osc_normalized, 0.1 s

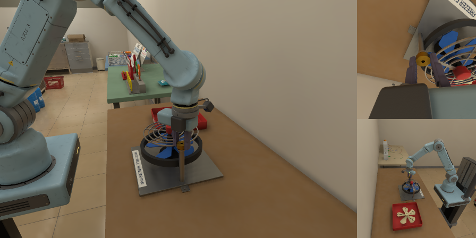R 516 -177 138, 0 0 -100, -61 79 0, 25. Base. Camera 356 -621 429, 28 87 -41, 95 -31 -2

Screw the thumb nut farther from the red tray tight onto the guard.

[0.000, 0.000, 0.000, -0.001, -0.001, 0.009, 0.02, 0.000, 0.000, 0.000]
